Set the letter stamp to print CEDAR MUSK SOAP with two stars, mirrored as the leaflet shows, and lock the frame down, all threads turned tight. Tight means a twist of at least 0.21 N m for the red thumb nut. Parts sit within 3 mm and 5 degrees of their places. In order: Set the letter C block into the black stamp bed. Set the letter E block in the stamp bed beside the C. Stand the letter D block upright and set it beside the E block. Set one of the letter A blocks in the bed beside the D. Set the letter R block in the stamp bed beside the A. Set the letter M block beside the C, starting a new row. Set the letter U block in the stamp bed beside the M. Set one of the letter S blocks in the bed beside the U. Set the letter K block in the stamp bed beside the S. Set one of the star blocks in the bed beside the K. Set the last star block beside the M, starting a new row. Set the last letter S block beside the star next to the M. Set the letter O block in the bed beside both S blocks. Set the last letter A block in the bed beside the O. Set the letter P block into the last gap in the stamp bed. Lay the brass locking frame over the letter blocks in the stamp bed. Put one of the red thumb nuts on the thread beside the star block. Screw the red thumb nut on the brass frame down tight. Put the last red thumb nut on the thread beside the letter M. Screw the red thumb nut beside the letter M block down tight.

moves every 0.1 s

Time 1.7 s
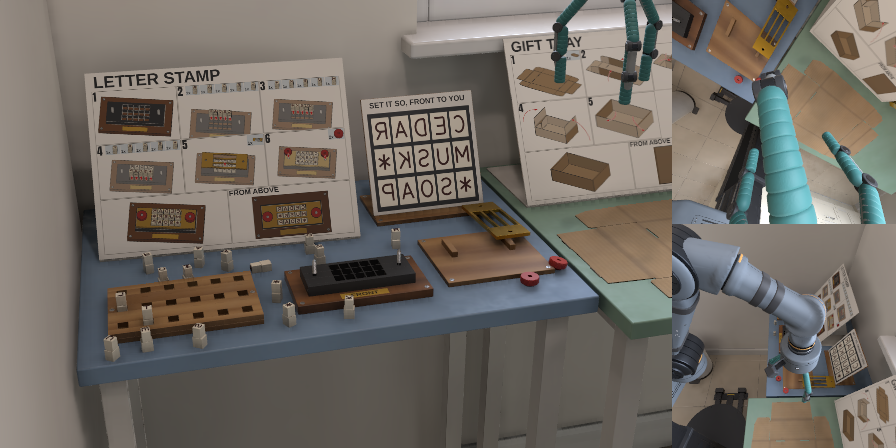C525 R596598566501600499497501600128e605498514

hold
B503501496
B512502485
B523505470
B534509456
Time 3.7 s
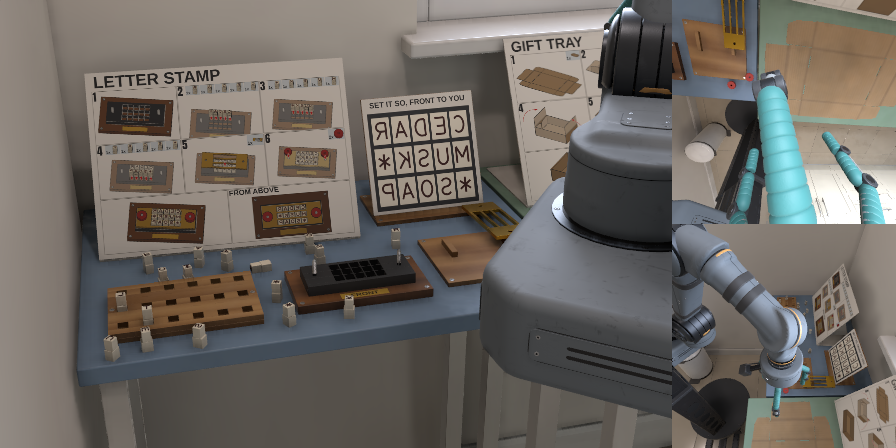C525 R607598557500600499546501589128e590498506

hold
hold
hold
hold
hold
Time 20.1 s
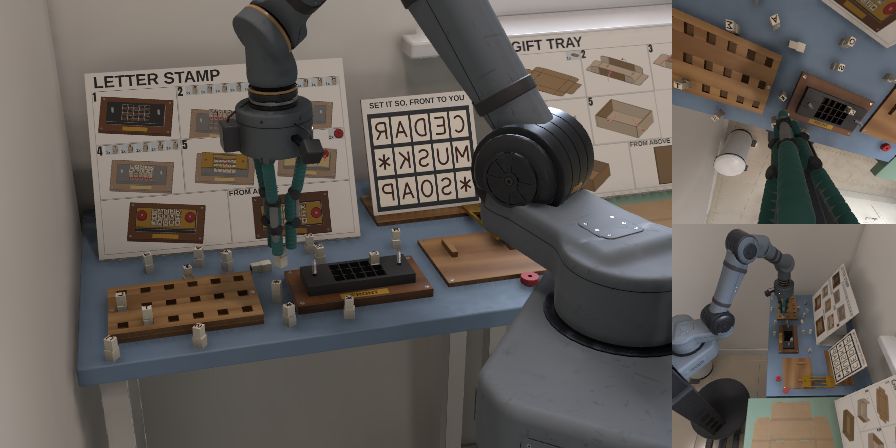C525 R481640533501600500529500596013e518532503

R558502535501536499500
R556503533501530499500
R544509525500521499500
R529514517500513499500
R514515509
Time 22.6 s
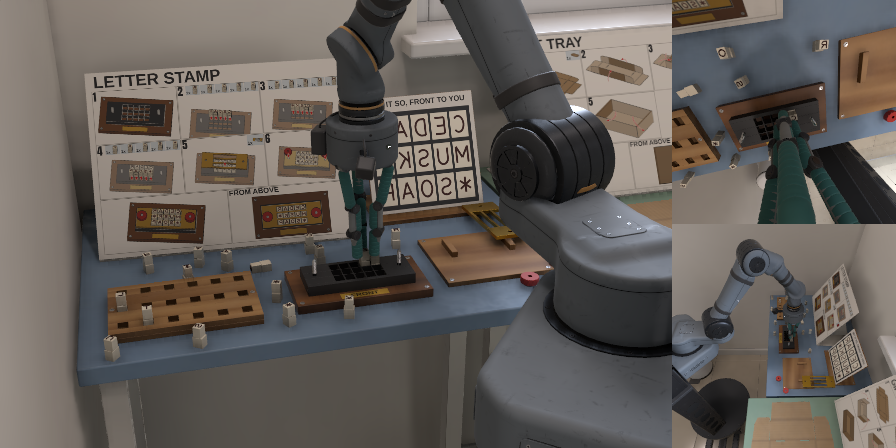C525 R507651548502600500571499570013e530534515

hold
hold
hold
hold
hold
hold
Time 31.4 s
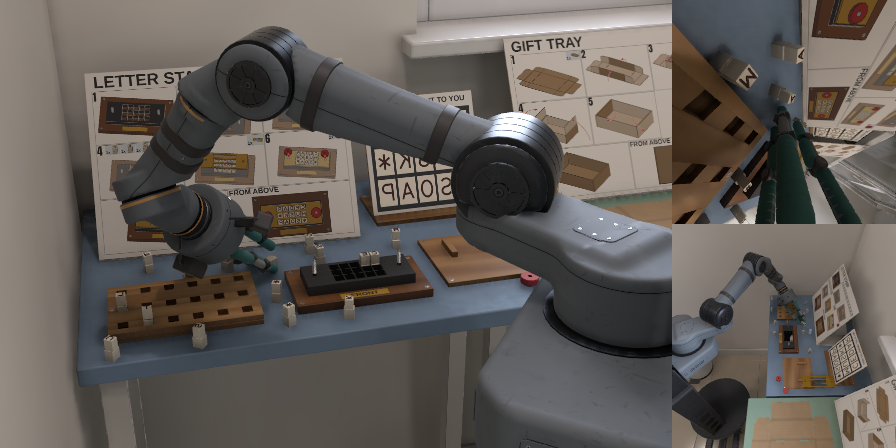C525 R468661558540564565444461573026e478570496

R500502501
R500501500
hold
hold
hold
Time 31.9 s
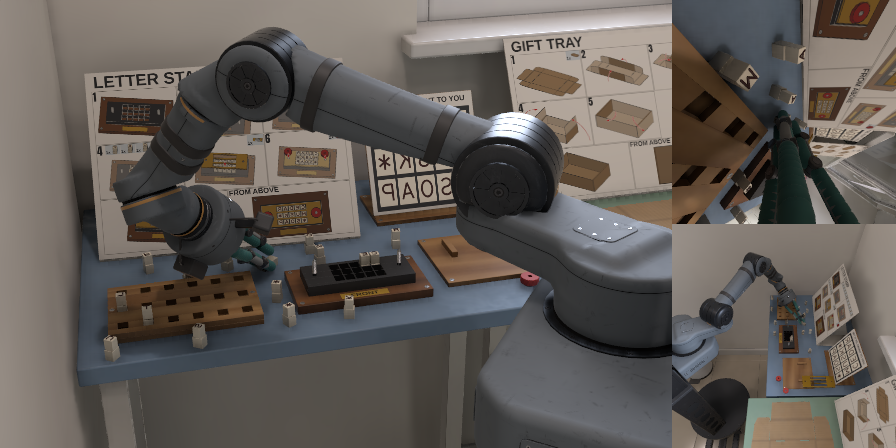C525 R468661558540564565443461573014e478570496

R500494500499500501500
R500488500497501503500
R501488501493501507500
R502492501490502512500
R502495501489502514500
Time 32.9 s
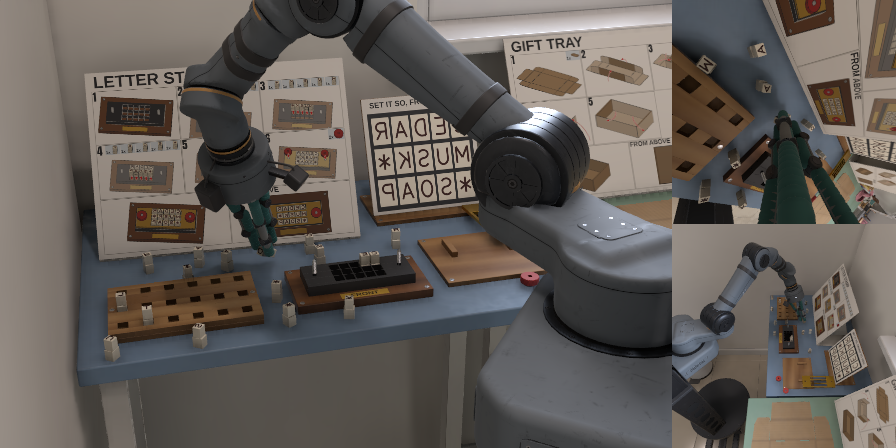C525 R469654559513592537462470588013e498550507

R501497502487502513500
R501497502487503513500
R501497502487503513500
R501497502487503513500
R502497502487503513500
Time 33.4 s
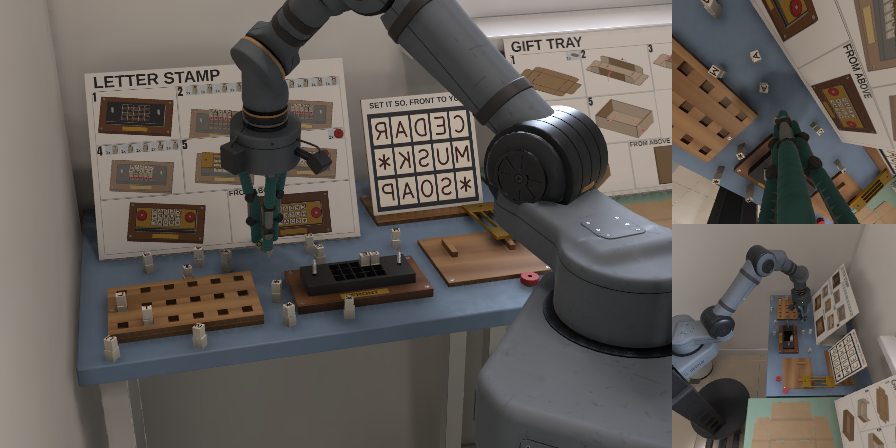C525 R470652560492599514473484595013e511546516

R502498502487503513500
R501499503486503512500
R501500503486503512500
R501501503486502512500
R501502502486502512500
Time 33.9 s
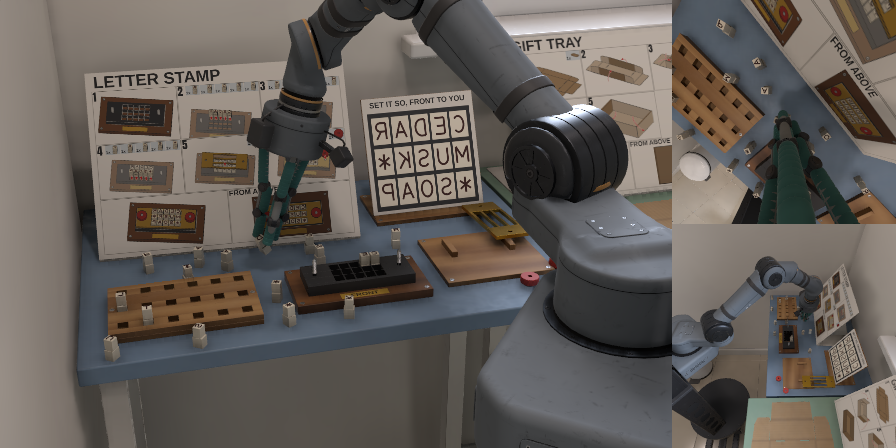C525 R471652562472595491480504598013e522550527

R501503502486503512500
R501505502486503512500
R501505502486503512500
R501505502486502511500
R501506501487502510500
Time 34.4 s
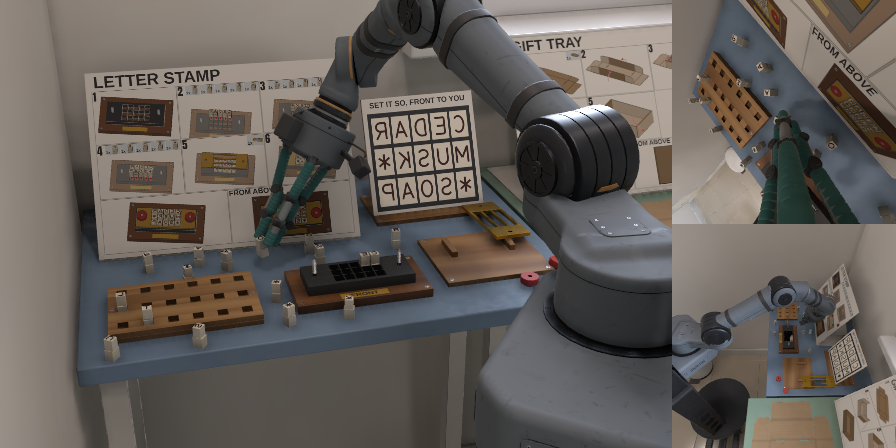C525 R471654563454584471482524595013e530562539

R501508501489502508500
R501509501494501505500
R500509500
hold
hold
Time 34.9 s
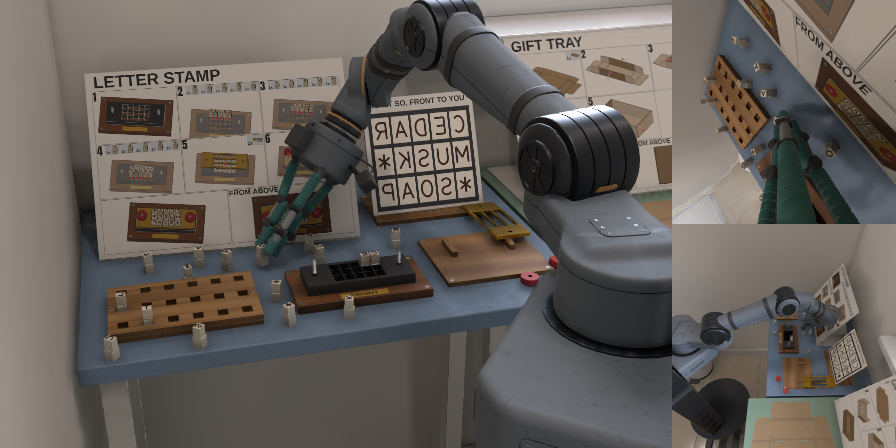C525 R471658563447576463481532593013e532571544

R500500500
hold
hold
R500502500
R500504500
R500505500
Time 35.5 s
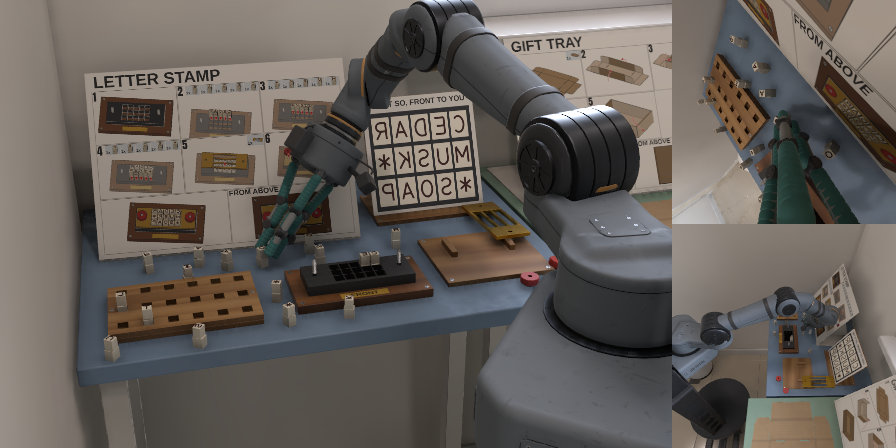C525 R471659563447576463481532593013e532571544

R500504500
R500502500
hold
hold
R500501500500500499512
hold
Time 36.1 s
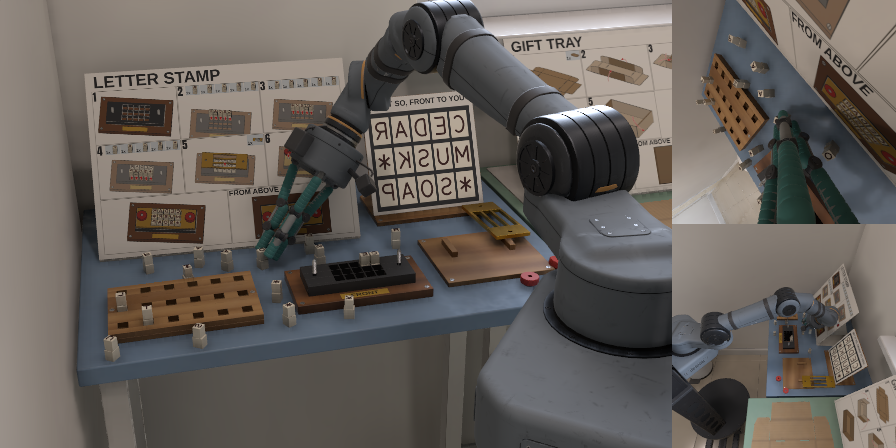C525 R471660563447576463481532593014e532572544

hold
hold
hold
hold
R500497500
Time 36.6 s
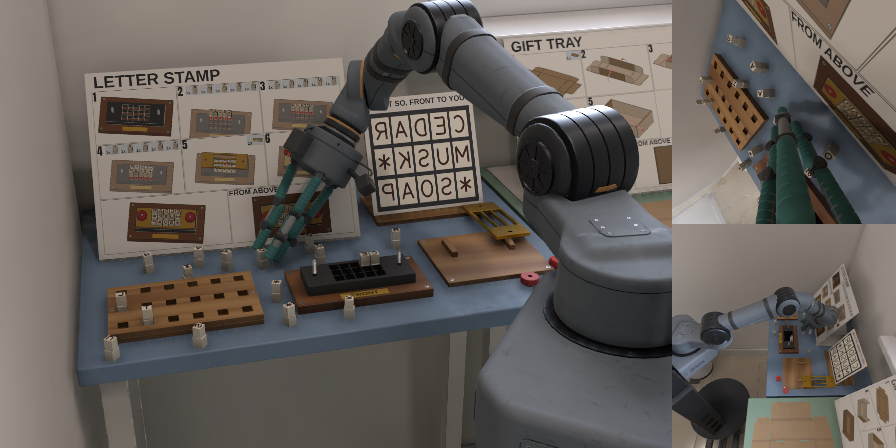C525 R471660563448577463482532593025e532572544

R500490500500501498500
R499487500501504494500
R498489499502507489500
R499493498502508486500
R498495498503508485500
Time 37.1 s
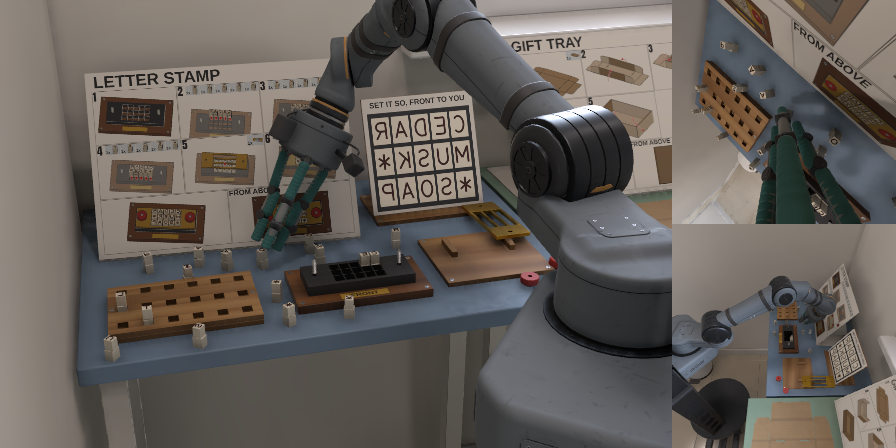C525 R471655563458586471497531595026e528563540

R499496499504509485500
R498495498504509485500
R498495498504510486500
R498496499505510486500
R499497499505510486500
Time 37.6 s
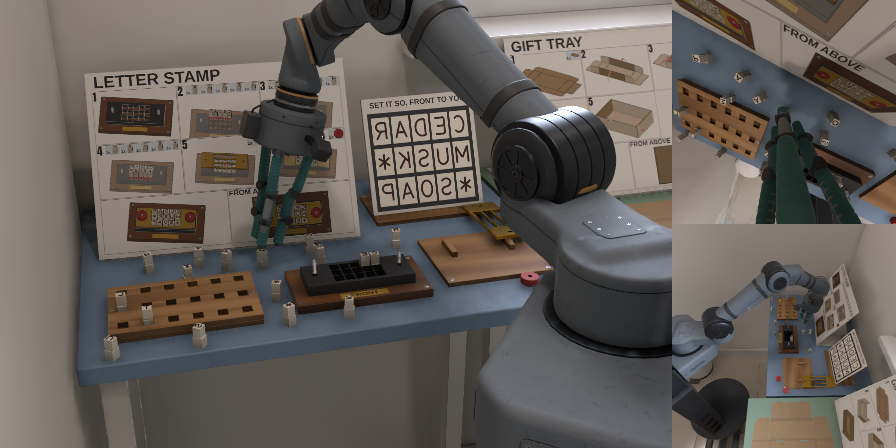C525 R470652562478596485521520596026e519555531

R498496498506510487500
R498497497506511487500
R497499496507511487500
R496502497506509489500
R497504498504506493500
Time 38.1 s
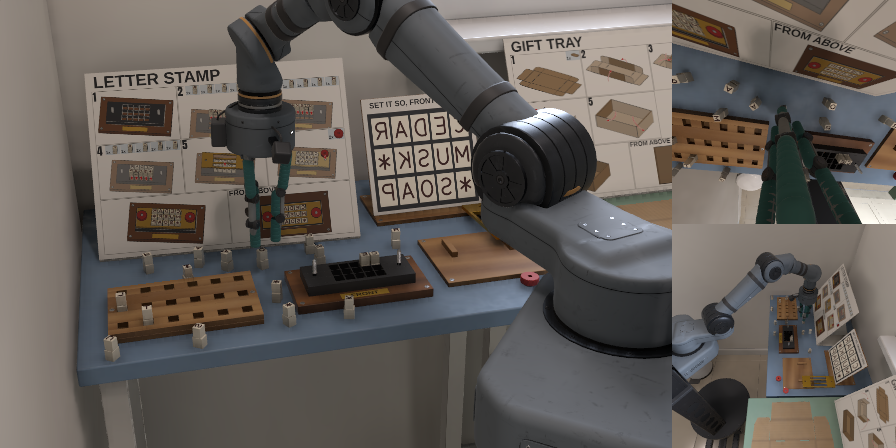C525 R468652561498600498540502591026e508553523

R500505500502503496500
hold
hold
hold
R499504499
R499508499500499500500
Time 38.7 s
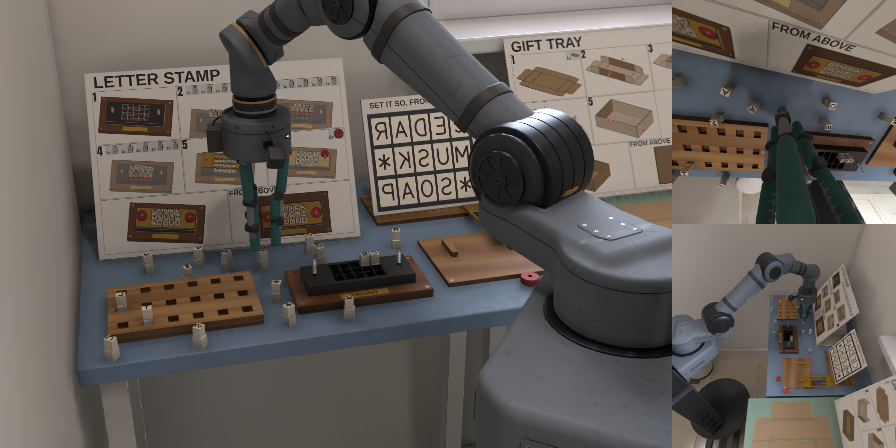C525 R468653561500600500542500591026e506554522

R500509500
R500508500
R500506500
hold
hold
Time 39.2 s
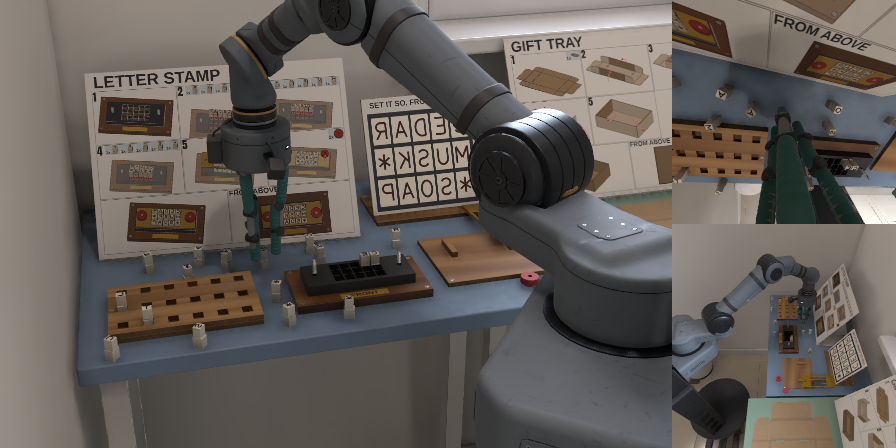C525 R468657560501600499541500591026e505556522

R500500500501500500474
hold
hold
hold
hold
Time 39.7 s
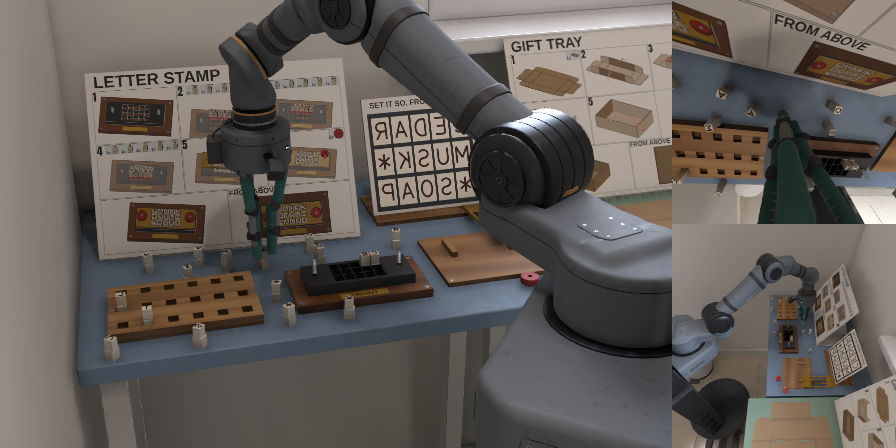C525 R468657560500600500541499591014e505556522

hold
hold
hold
R500487500
R501475500500501500500
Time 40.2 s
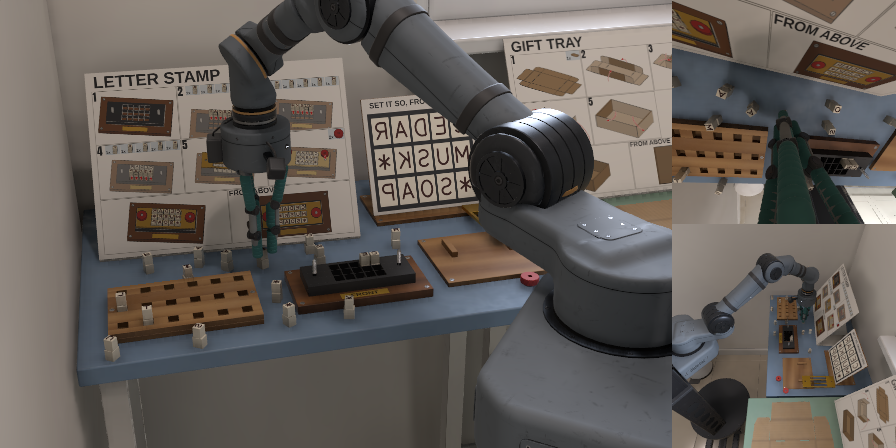C525 R468655560500600500541499591013e505555522

R505469498499504500500
R510470496499507500500
R519476493500510500500
R529484489500512500500
R540492484499515500500
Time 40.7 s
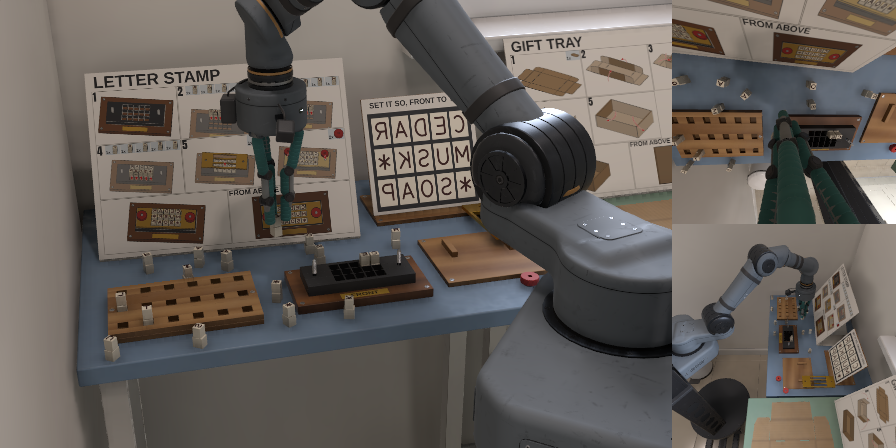C525 R476641558500600501554500584013e514543517

R548497481499518499500
R552502480499518499500e536477488
R550505480499516499500e534482490
R537511486499511499500
R521516492499506499500
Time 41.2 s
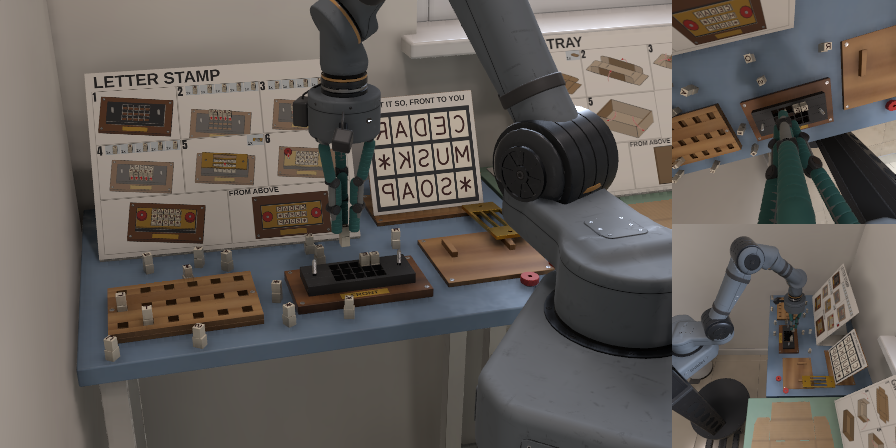C525 R501642549499600501576500565013e531532512

R508515496
R502510499
R500505500
hold
hold
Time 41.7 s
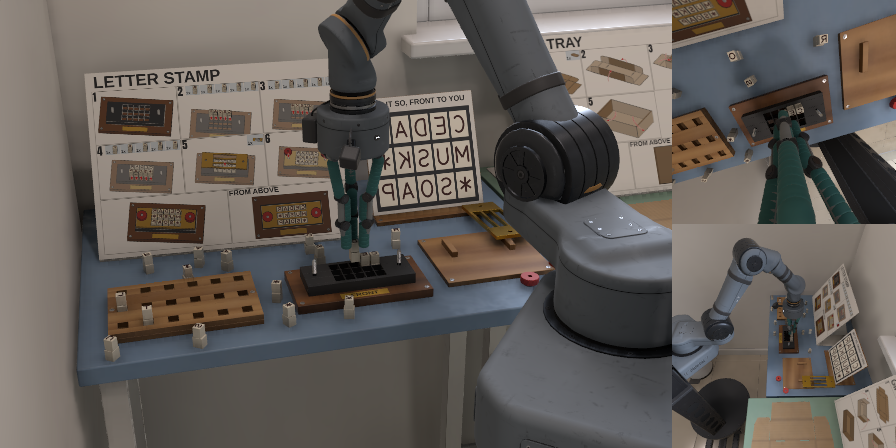C525 R503647548501600500577500563013e530533513

hold
R500501500
R500503500
R500504500
R500505500
R500505500
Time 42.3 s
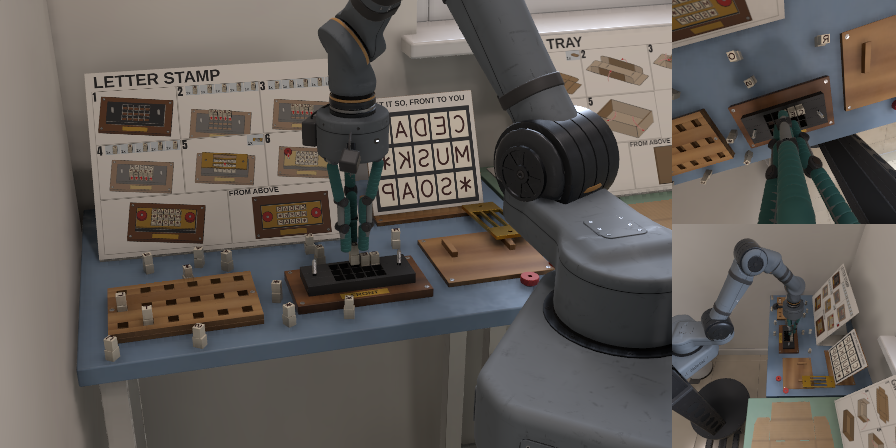C525 R503649548501600500577500564013e530533514

R500505500
R500505500
R500504500
R500503500
hold
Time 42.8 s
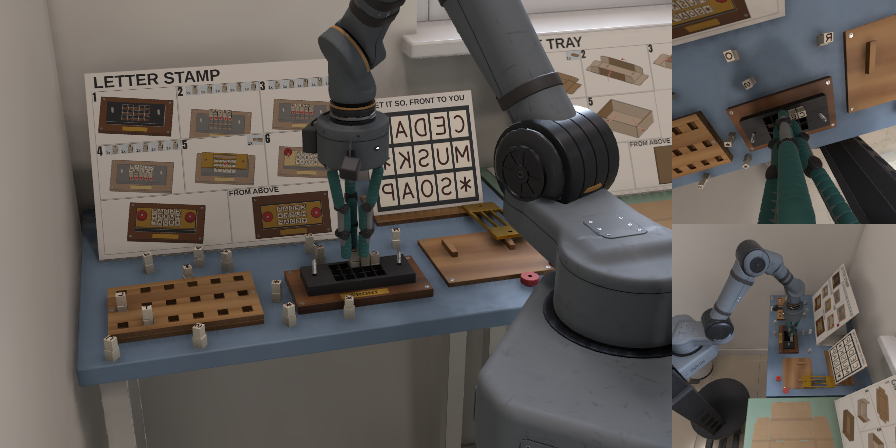C525 R503651548501600500577500564013e529534515

hold
hold
R500500500500500500512
hold
hold
hold
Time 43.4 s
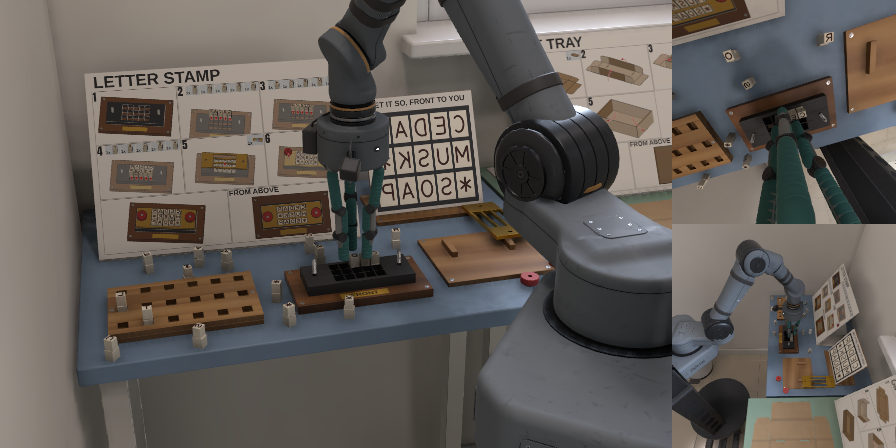C525 R503651548501600500577500564024e529534515

hold
hold
R499496500
R496489501
R484486504500502500500
R466489508500504500500
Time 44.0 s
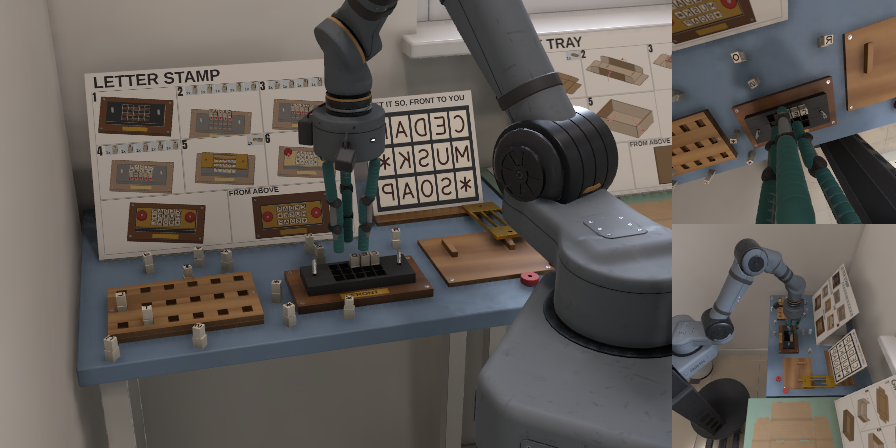C525 R502648548500600500577500563026e528534514

R450494512500506500500
R441498515500508500500
R438500516500508501500
R437500517501508501500
R441503516501508501500
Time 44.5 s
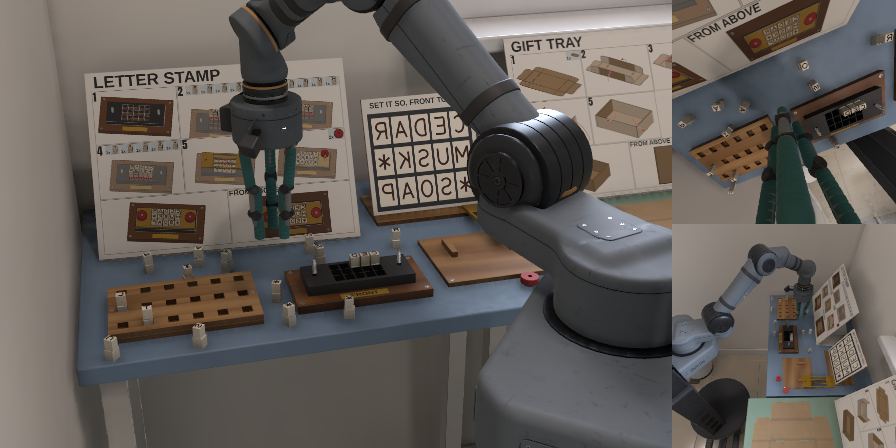C525 R473646555500600499585500553026e507548517

R450508513501506501500
R466511509501503501500
R484510505501501501500
R496507503
hold
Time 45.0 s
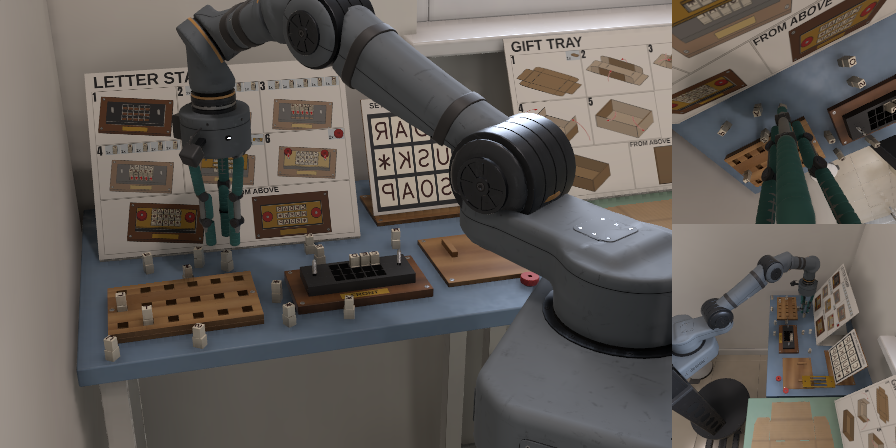C525 R454651559500600500589500546026e496562519

hold
hold
hold
R499507502500501500500
R499514504
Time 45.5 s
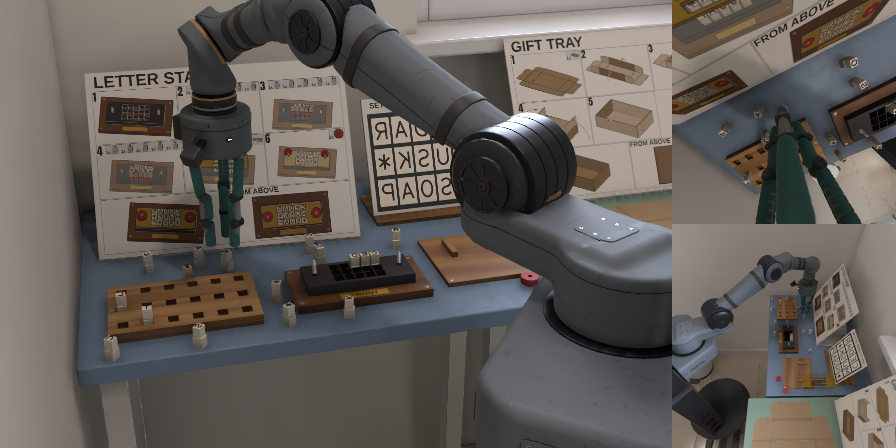C525 R454652559500600500589500546026e496563520

R499515503500501500500
R500510501
R500504500
R500502500
hold
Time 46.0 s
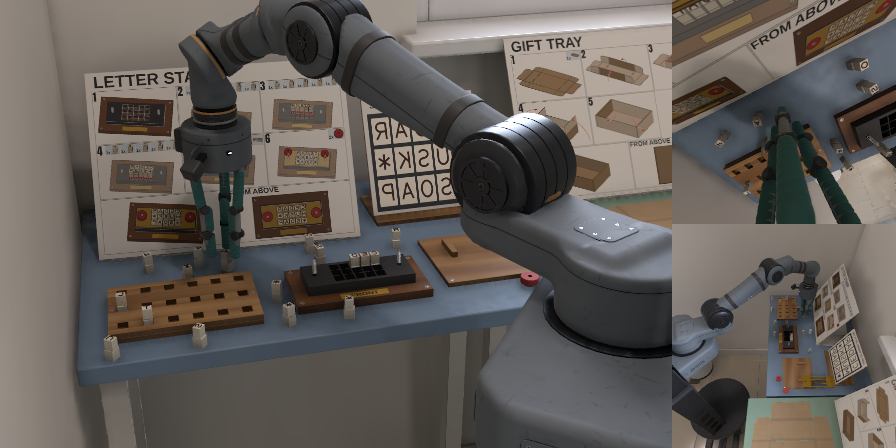C525 R454657560500600500589500545026e495566521

hold
hold
R500500500500500500474
hold
hold
hold
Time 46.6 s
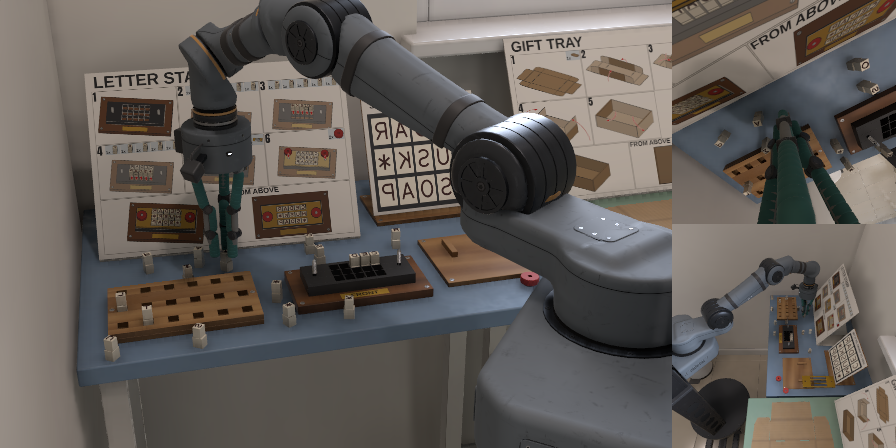C525 R454657560500600500589500545015e495566521

hold
hold
hold
hold
hold
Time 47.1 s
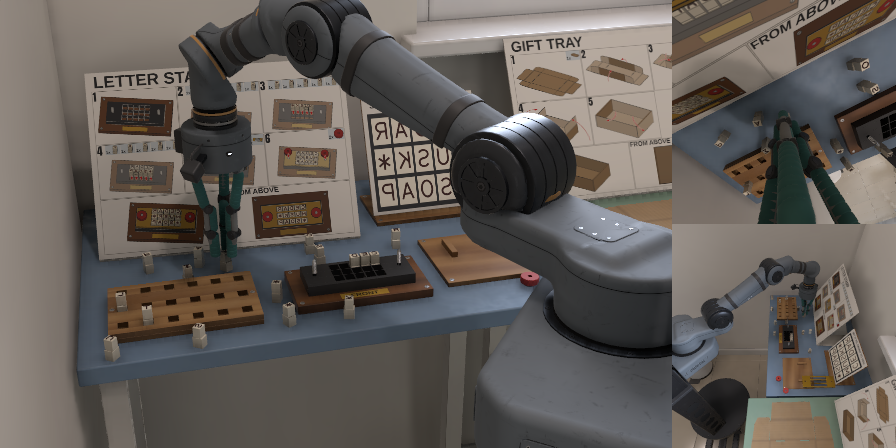C525 R454657560500600500589500545013e495566521

hold
R500486500500497500500
R501472499500491500500
R507466497500478500500
R514469495500466500500
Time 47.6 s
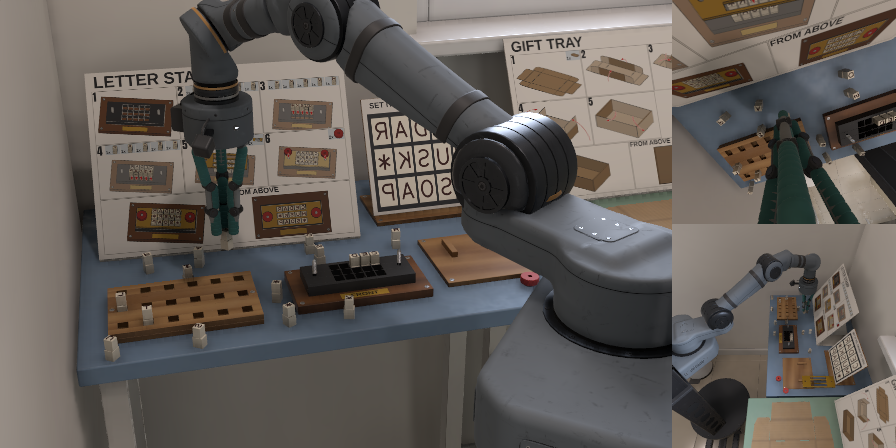C525 R456645559499600500576500565013e497560519

R522477494500459499500
R527487492500457499500
R528494491499456499500
R527498491499456499500
R526500491500456499500
